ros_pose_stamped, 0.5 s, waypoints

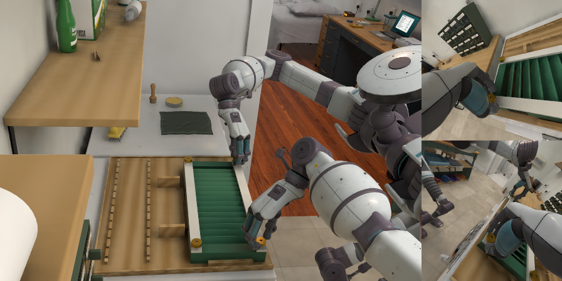R 573 -169 79, -1 4 -100, -19 98 4, 29, tips 21 33 153, 34 83 154, 9 83 155. L 582 242 81, 3 2 -100, -84 -54 -4, 30, tips 22 -33 153, 33 -83 154, 9 -83 155. Base. Camera 873 1059 825, -14 -87 -48, -99 12 7
right_pose: {position: {x: 0.5727, y: -0.1694, z: 0.0794}, orientation: {x: 0.094, y: -0.995, z: -0.019, w: 0.002}}
right_gripper: {position: 0.0291}
right_thumb: {thumb_x: 0.0215, thumb_y: 0.0335, thumb_z: 0.1527}
right_index: {index_x: 0.0340, index_y: 0.0830, index_z: 0.1544}
right_middle: {middle_x: 0.0088, middle_y: 0.0828, middle_z: 0.1546}
left_pose: {position: {x: 0.5820, y: 0.2421, z: 0.0806}, orientation: {x: -0.877, y: 0.480, z: -0.008, w: 0.016}}
left_gripper: {position: 0.0297}
left_thumb: {thumb_x: 0.0217, thumb_y: -0.0329, thumb_z: 0.1533}
left_index: {index_x: 0.0335, index_y: -0.0829, index_z: 0.1541}
left_middle: {middle_x: 0.0090, middle_y: -0.0833, middle_z: 0.1547}
base: {forward: 0.0000, left: 0.0000, turn_left: 0.000}

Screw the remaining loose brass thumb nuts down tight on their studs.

right_pose: {position: {x: 0.5725, y: -0.1674, z: 0.0787}, orientation: {x: 0.066, y: -0.998, z: -0.022, w: 0.002}}
right_gripper: {position: 0.0201}
right_thumb: {thumb_x: 0.0215, thumb_y: 0.0375, thumb_z: 0.1527}
right_index: {index_x: 0.0340, index_y: 0.0780, index_z: 0.1544}
right_middle: {middle_x: 0.0088, middle_y: 0.0778, middle_z: 0.1546}
left_pose: {position: {x: 0.5822, y: 0.2423, z: 0.0791}, orientation: {x: -0.865, y: 0.501, z: -0.007, w: 0.021}}
left_gripper: {position: 0.0208}
left_thumb: {thumb_x: 0.0217, thumb_y: -0.0380, thumb_z: 0.1533}
left_index: {index_x: 0.0335, index_y: -0.0793, index_z: 0.1542}
left_middle: {middle_x: 0.0090, middle_y: -0.0794, middle_z: 0.1547}
